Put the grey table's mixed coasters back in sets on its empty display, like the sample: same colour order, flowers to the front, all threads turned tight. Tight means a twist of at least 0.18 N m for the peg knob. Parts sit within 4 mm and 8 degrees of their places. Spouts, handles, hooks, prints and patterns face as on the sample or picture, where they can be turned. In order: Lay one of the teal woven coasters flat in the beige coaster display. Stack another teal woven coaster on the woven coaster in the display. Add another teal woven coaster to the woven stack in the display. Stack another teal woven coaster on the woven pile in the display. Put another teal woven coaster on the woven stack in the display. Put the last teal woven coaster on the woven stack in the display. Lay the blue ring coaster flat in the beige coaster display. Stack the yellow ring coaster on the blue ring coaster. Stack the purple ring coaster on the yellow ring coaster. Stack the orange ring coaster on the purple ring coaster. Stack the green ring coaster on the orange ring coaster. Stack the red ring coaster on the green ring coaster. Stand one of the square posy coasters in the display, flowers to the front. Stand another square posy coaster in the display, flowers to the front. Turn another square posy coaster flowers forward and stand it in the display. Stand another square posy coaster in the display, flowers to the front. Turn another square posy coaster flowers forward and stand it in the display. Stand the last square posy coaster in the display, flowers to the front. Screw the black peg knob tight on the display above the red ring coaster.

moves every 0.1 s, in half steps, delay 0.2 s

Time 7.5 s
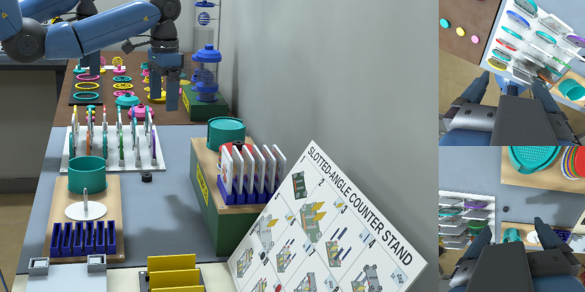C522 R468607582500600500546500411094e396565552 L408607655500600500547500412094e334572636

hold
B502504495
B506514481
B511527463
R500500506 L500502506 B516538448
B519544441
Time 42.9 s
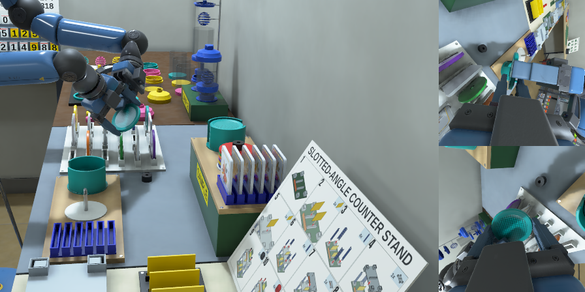C522 R444623597547570553453571447084e337578555 L440619602497562421453430446022e363568657

R486518471492512515500 L487488582508514485500
R477522459486522524500 L478500605514522476500
R466524449480532534500 L474514619518528468500
R461526446478540541500 L471524624522532465500
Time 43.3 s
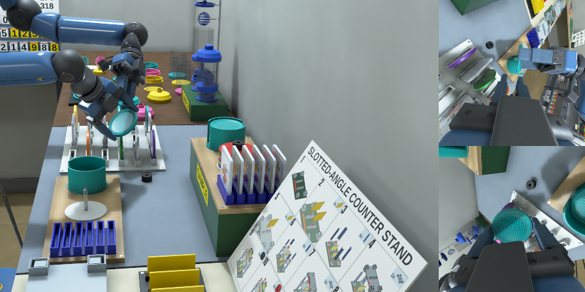C522 R441626591544578545442563448084e336578555 L438617618497566425441439448022e360570662

R458524445476542544500 L469526624521534463500
R456522443475542544500 L469526624521534463500
R456522443475540544500 L471528624523534463500
R457522449478538541500 L473526623524534465500
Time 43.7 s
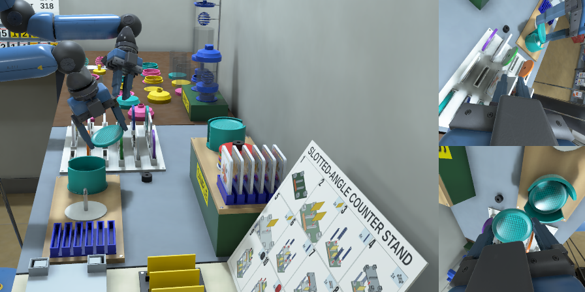C522 R432632579526595519412531463084e337578555 L431622645500577437416466458022e353572668

R461522456481534536500 L472526621522534465500
R471524468484524527500 L477530599519528470500
R485526483492514515500 L483534569513518480500
R494522493 L492530539508510490500
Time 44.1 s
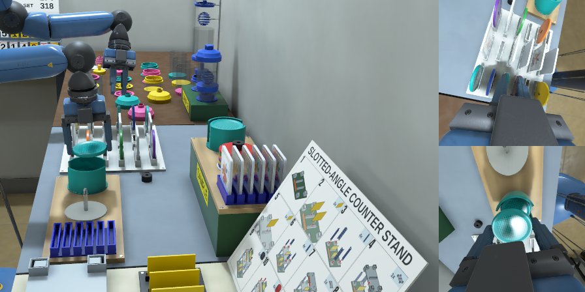C522 R424637569502600502401502484084e343578556 L426628670508585448403494476022e347574672

R499516498 L498522515
R499508498500500500500 L499512502502502499500
R500502500 L500504500
hold
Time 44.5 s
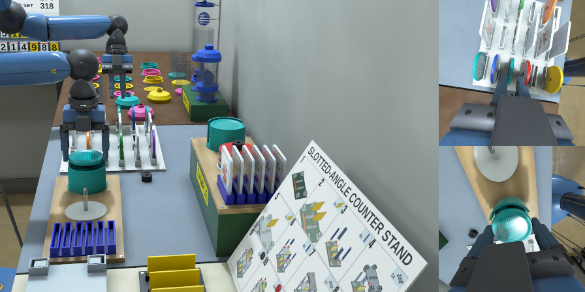C522 R423641568500600500401500486084e344578556 L424633675509586450402500481022e346574673

L500500500
hold
R500502500 L500504500
R502506499 L502510499
R501512498 L502522499
